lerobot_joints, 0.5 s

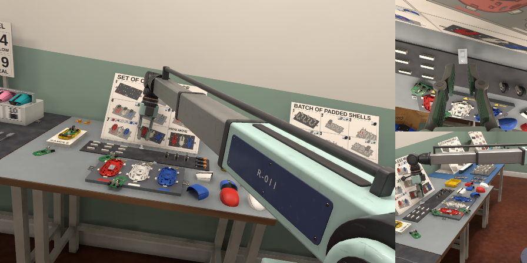R joints 64 89 255 252 8 -98 11, 481 -827 860, 6 20 -98, -96 -25 -11, 20. Torso joints 613. Camera 290 207 1275, -2 -94 -33, -99 -3 16
{"j1.pos": 64.4, "j2.pos": 88.8, "j3.pos": 255.0, "j4.pos": 252.0, "j5.pos": 8.0, "j6.pos": -97.7, "j7.pos": 10.8, "grip.pos": 21, "t1.pos": 613.2}

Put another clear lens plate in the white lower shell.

{"j1.pos": 64.6, "j2.pos": 88.5, "j3.pos": 257.3, "j4.pos": 254.3, "j5.pos": 7.9, "j6.pos": -97.2, "j7.pos": 7.7, "grip.pos": 21, "t1.pos": 613.2}
